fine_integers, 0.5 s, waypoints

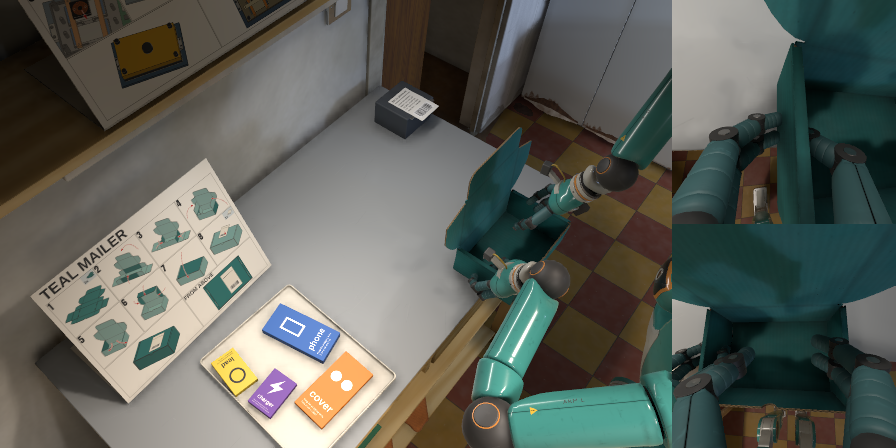R 464 -43 971, 50 9 -86, 5 -100 -8, 62, tips 0 -41 145, 12 37 146, -12 38 147. L 472 99 876, 57 -19 -80, -7 -98 19, 5, tips 0 12 143, 12 -9 145, -12 -10 145. Base. Camera 249 835 2008, 40 -45 -80, -76 -65 -1
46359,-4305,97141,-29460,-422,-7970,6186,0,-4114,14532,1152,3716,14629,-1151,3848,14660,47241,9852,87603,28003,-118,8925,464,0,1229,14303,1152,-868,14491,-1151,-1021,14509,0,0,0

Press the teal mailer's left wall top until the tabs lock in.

45388,1444,99141,-24591,1488,-5268,5694,0,-3872,14523,1151,3630,14647,-1151,3649,14564,47266,9810,87587,27999,-103,8905,0,0,-565,13499,1151,840,13720,-1151,664,13803,9,-1,-2
